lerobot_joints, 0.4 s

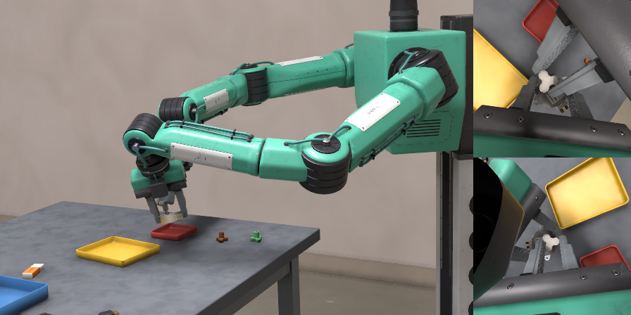R joints 86 -18 -91 43 -89 56 -154, 689 302 965, 19 47 -86, 58 -76 -29, 24. L joints 65 39 -51 67 87 -105 -70, 679 324 937, -21 -35 -91, -98 9 19, 49. Torso joints 634. Camera 657 1970 1381, -8 -98 -19, -100 9 -5
{"right_j1.pos": 85.9, "right_j2.pos": -17.5, "right_j3.pos": -91.2, "right_j4.pos": 43.0, "right_j5.pos": -88.5, "right_j6.pos": 56.4, "right_j7.pos": -154.2, "right_grip.pos": 22, "left_j1.pos": 64.5, "left_j2.pos": 39.1, "left_j3.pos": -51.0, "left_j4.pos": 66.8, "left_j5.pos": 86.8, "left_j6.pos": -105.2, "left_j7.pos": -69.5, "left_grip.pos": 44, "t1.pos": 634.4}

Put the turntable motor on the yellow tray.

{"right_j1.pos": 86.0, "right_j2.pos": -17.2, "right_j3.pos": -91.8, "right_j4.pos": 43.9, "right_j5.pos": -89.1, "right_j6.pos": 56.0, "right_j7.pos": -153.3, "right_grip.pos": 0, "left_j1.pos": 64.8, "left_j2.pos": 39.1, "left_j3.pos": -50.5, "left_j4.pos": 67.1, "left_j5.pos": 87.4, "left_j6.pos": -105.3, "left_j7.pos": -69.6, "left_grip.pos": 35, "t1.pos": 634.4}
